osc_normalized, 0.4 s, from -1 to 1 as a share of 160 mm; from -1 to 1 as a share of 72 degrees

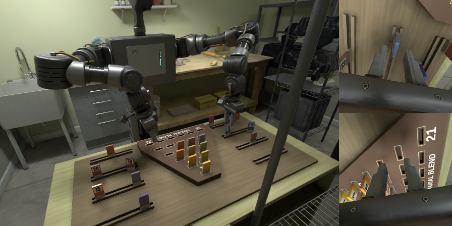R 466 -119 115, 2 22 -98, -100 4 -1, 30. L 509 275 102, -1 0 -100, -100 4 1, 29. Base. Camera 1085 -324 571, -80 37 -46, 44 90 -4

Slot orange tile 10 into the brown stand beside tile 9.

[-0.297, -0.626, 0.000, 0.062, -0.003, 0.005, 0.46, 0.000, 0.000, 0.000, 0.000, 0.000, 0.000, 0.47, 0.000, 0.000, 0.000]
